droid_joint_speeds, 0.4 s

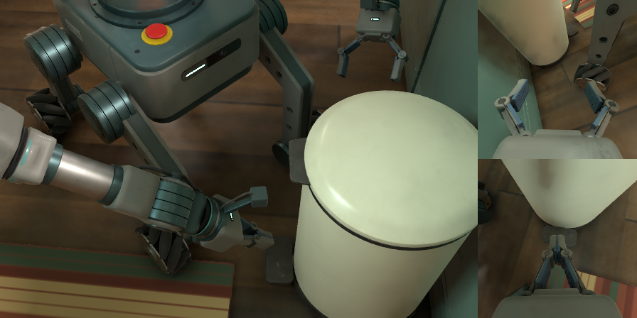R joints 31 27 -58 74 -136 12 -34, 364 -74 122, 33 55 -76, 86 -51 0, 0. L joints 1 11 23 75 91 -70 36, 269 287 192, 46 -71 -53, -89 -35 -30, 96. Torso joints 13. Base. Camera 655 -346 913, -46 36 -81, 66 75 -4

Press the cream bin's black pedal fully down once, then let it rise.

[0.38, -0.25, -0.55, -0.66, 0.28, -0.34, 0.08, 1.00, 0.00, 0.00, 0.00, 0.01, 0.00, 0.00, 0.00, 0.00, -0.002, 0.000, 0.000, 0.000]
